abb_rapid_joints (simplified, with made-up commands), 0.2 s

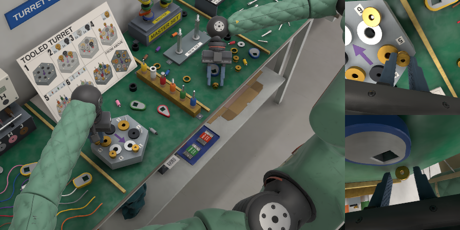R joints 86 55 -98 113 -46 74 -90, 591 -157 19, -55 54 -64, -70 -71 0, 38. L joints 109 66 -110 121 95 -84 -166, 647 349 83, 0 0 -100, 63 77 0, 21. Torso joints 450. Base. Camera -23 643 1198, 42 -40 -82, -67 -74 2
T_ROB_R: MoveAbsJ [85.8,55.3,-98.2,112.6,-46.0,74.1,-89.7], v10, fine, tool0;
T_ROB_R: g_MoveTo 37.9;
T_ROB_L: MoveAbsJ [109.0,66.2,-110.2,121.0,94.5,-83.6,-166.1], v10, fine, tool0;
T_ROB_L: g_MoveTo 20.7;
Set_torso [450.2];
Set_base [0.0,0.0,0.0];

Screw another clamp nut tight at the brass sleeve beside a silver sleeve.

T_ROB_R: MoveAbsJ [85.8,55.3,-98.2,112.7,-46.0,74.1,-89.7], v10, fine, tool0;
T_ROB_R: g_MoveTo 29.9;
T_ROB_L: MoveAbsJ [108.9,66.2,-110.2,121.0,94.5,-83.5,-166.2], v10, fine, tool0;
T_ROB_L: g_MoveTo 35.7;
Set_base [0.1,0.0,0.0];
